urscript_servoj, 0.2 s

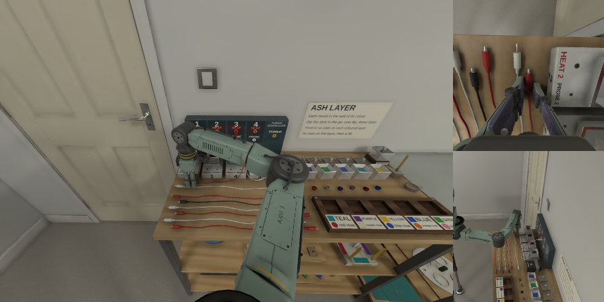R joints 31 92 -85 97 94 -93 -25, 728 167 820, 0 3 -100, 100 2 0, 16. Torso joints 598. Base. Camera 243 1 1343, 81 1 -59, 2 -100 0
servoj([0.5419, 1.6106, -1.4826, 1.6953, 1.6356, -1.6238, -0.4317])
rq_move(220)
set_torso([0.598])
set_base([0.000, 0.000, 0.0000])

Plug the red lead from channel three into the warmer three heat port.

servoj([0.5443, 1.6075, -1.4855, 1.6990, 1.6308, -1.6184, -0.4311])
rq_move(255)
